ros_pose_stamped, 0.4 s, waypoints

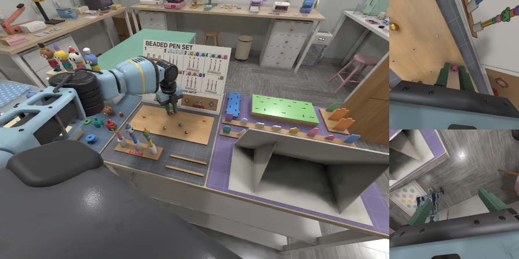R 390 -467 352, 0 0 -100, 0 -100 0, 110. L 620 418 14, -1 0 -100, 91 -42 -1, 24. Base. Head 30 48. Camera 184 39 515, 58 33 -74, 50 -87 0
right_pose: {position: {x: 0.3897, y: -0.4671, z: 0.3523}, orientation: {x: -1.000, y: 0.000, z: 0.000, w: 0.000}}
right_gripper: {position: 0.1100}
left_pose: {position: {x: 0.6204, y: 0.4185, z: 0.0144}, orientation: {x: -0.842, y: -0.540, z: 0.005, w: 0.003}}
left_gripper: {position: 0.0238}
base: {forward: 0.0000, left: 0.0000, turn_left: 0.000}
head: {pan: 0.521, tilt: 0.839}

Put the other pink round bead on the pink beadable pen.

right_pose: {position: {x: 0.3895, y: -0.4671, z: 0.3520}, orientation: {x: -1.000, y: 0.000, z: 0.000, w: 0.000}}
left_pose: {position: {x: 0.6203, y: 0.4183, z: 0.0135}, orientation: {x: -0.839, y: -0.543, z: 0.005, w: 0.003}}
left_gripper: {position: 0.0208}
base: {forward: 0.0000, left: 0.0001, turn_left: 0.000}
head: {pan: 0.519, tilt: 0.839}
